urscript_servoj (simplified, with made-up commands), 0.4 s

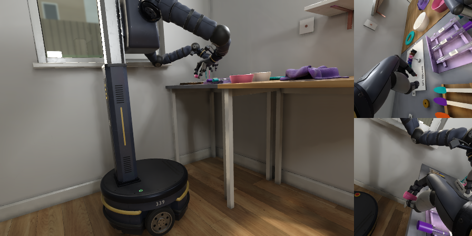R joints 54 29 -72 87 114 -63 -54, 421 14 840, -35 26 -90, -9 95 30, 15, tips 15 30 125, 24 58 126, 6 60 125, -10 43 56, -22 42 51. L joints 45 32 -42 90 58 -60 -32, 634 130 881, 32 3 -95, -46 88 -13, 6, tips 15 -31 124, 15 -62 125, 7 -43 74, -10 -40 66, -21 -39 59. Torso joints 672. Base. Camera -304 -1181 807, 41 89 -17, 90 -43 -6
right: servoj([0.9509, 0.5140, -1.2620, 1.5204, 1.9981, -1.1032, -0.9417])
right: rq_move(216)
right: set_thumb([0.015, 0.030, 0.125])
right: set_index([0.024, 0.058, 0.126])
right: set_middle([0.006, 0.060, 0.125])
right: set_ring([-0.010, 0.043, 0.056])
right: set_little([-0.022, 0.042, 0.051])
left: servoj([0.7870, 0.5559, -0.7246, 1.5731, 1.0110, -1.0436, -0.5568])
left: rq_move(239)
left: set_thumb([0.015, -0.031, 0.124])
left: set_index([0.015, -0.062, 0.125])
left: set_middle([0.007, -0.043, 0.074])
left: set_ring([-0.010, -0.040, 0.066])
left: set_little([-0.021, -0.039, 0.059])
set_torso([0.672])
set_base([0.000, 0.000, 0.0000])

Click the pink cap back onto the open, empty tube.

right: servoj([0.9565, 0.4281, -1.2607, 1.3600, 2.0330, -1.1679, -0.9734])
right: rq_move(255)
right: set_thumb([0.018, 0.043, 0.122])
right: set_index([0.022, 0.049, 0.123])
right: set_middle([0.005, 0.056, 0.124])
right: set_ring([-0.011, 0.044, 0.055])
right: set_little([-0.021, 0.041, 0.051])
left: servoj([0.7566, 0.5030, -0.6917, 1.4535, 1.3286, -1.0527, -0.8162])
left: rq_move(238)
left: set_index([0.016, -0.062, 0.126])
left: set_middle([0.007, -0.044, 0.074])
set_base([0.000, 0.000, 0.0004])
